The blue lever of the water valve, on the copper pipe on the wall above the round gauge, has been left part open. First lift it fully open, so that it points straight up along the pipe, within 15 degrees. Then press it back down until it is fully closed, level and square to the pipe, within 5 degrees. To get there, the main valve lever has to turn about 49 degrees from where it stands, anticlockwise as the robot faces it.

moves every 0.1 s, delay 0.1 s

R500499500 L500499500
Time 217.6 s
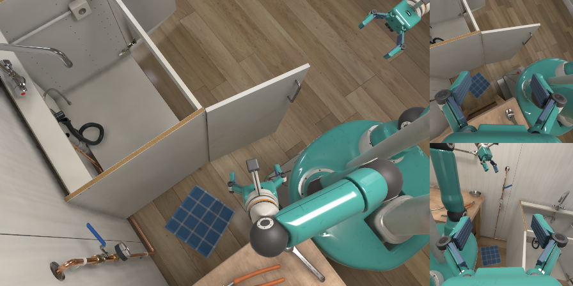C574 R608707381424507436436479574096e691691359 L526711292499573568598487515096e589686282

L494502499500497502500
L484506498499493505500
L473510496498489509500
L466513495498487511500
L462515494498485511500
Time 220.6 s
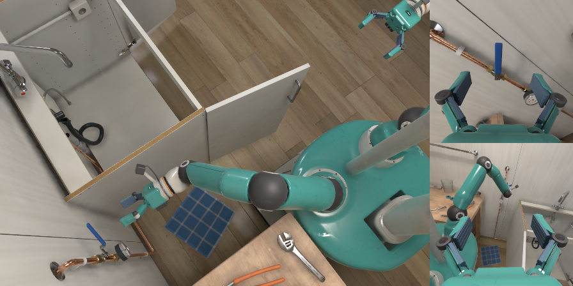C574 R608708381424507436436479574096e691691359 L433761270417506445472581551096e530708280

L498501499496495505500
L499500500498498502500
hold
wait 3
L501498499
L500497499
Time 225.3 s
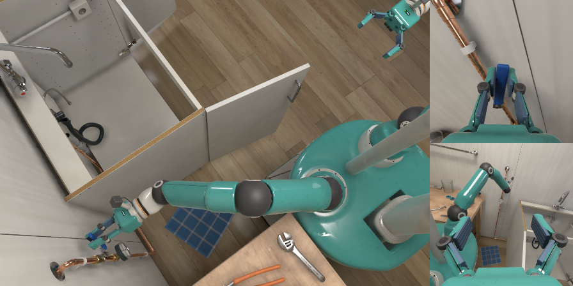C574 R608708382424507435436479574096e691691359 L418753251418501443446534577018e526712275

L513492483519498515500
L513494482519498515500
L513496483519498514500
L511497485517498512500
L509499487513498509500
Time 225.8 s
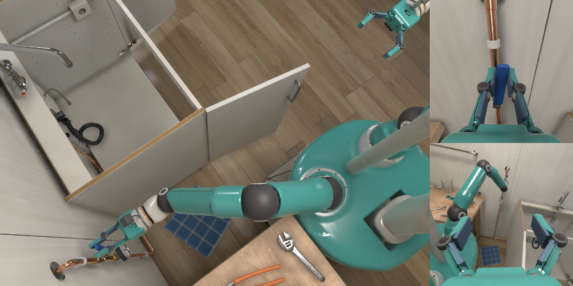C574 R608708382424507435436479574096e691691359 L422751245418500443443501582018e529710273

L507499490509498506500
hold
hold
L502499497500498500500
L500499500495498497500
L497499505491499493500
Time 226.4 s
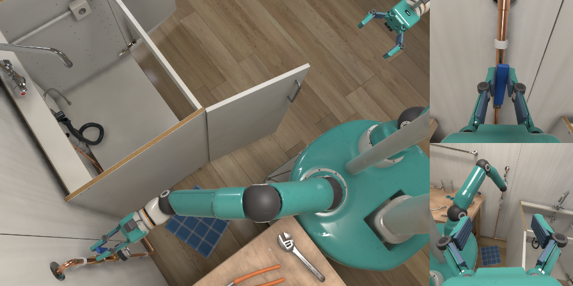C574 R608708381424507435436479574096e691691359 L423751244419500442442500581017e529710273

L494500509489500491500
L490501514483501488500
L489502516480501486500
L489503516480501486500
L489504515481502486500
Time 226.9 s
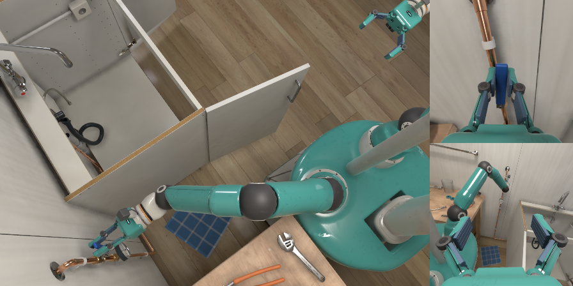C574 R609707381424507436436479574096e691691359 L420752248420500440442526577017e526713275

L490505515481502486500
L490507515481502486500
L490508514481502486500
L490509514480502486500
L490510513480502485500
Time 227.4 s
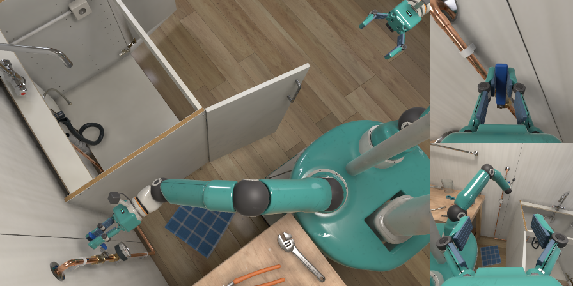C574 R609707381424507436436479574096e691691359 L417755253420500440451557566017e522716278

L491511513481502485500
L492512512481502485500
L492513511481502485500
L493514510480501485500
L493515509480501485500
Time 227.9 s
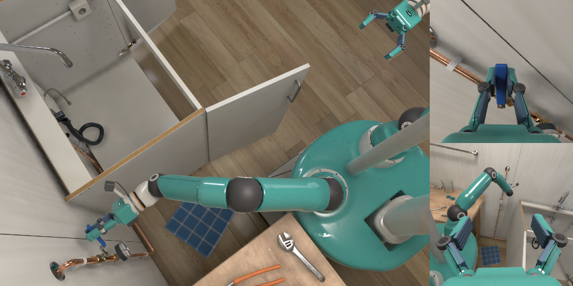C574 R609707381424507436436479574096e691691359 L413760257420499440465582546017e518721280

L494516508481501485500
L495517507481501485500
L496518506481501484500
L496518505481501484500
L497518504481501484500
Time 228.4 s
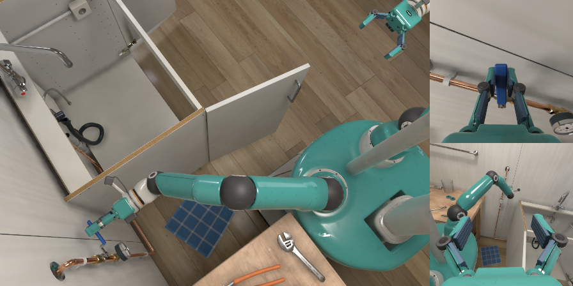C574 R609707381424507436436479574096e691691359 L412766260420499440484597520018e515725281

L498519503481501485500
L499519501481501485500
L500518500481501485500
L501516499484501487500
L501513499488501489500
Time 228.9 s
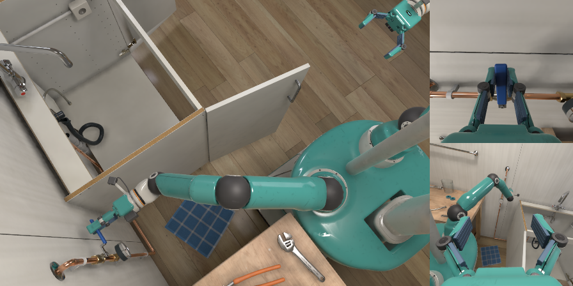C574 R608708381424507436436479574096e691691359 L411772261419498441503600492018e513729282

L501513499491500491500
L501513499494500493500
hold
hold
L501513499496500494536
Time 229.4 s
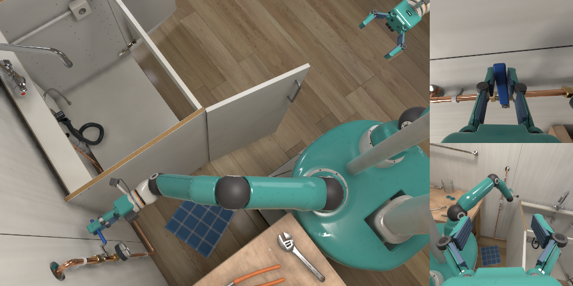C574 R609708381424507435436479574096e691691359 L411772260419498441507599487020e513729282

hold
hold
hold
L500506501
hold
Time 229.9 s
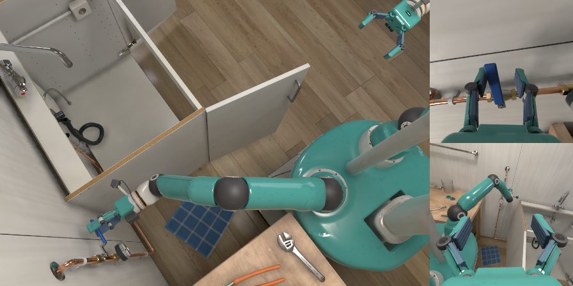C574 R608708381424507435436479574096e691691359 L411776260419500441512598484057e512730282

L502497501499500500539
L509494505504500503500
L517491513508500506500
L527490521510500507500
L534490526509500507500
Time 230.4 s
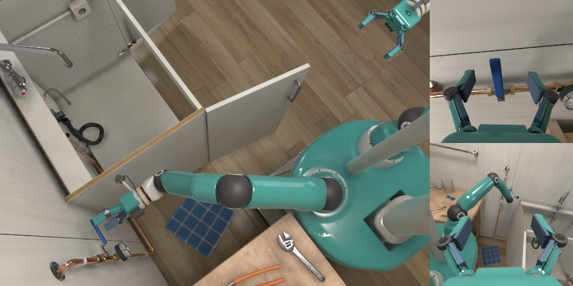C574 R608707381424507435436479574096e691691359 L418774266419500442505600493096e515724283

L538493527506500505500
L538496526504499502500
L531497522502499501500
L522498516
L511500508
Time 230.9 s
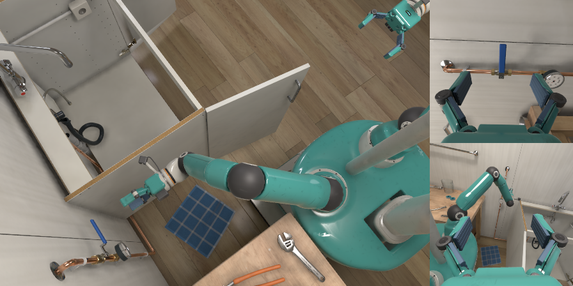C574 R608707381424507435436479574096e691691359 L436772279419500441500600500096e521716288

hold
hold
hold
hold
hold
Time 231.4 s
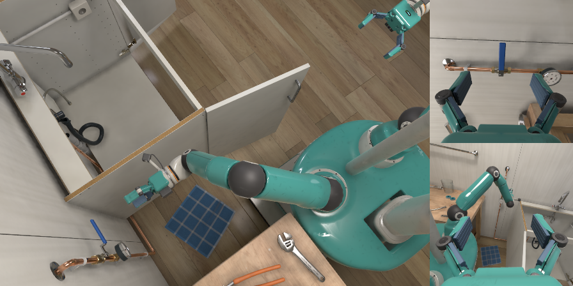C574 R608707381424507435436479574096e691691359 L436772279419500441500600500096e521716288

hold
hold
hold
hold
hold
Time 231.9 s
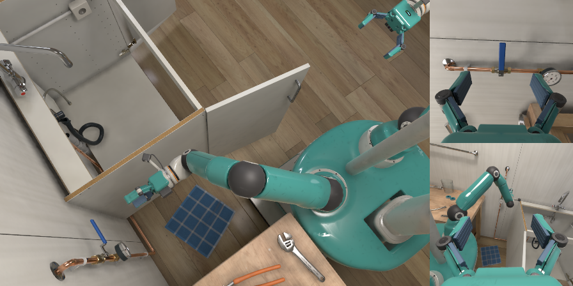C574 R608707381424507435436479574096e691691359 L436772279419500441500600500096e521716288

done
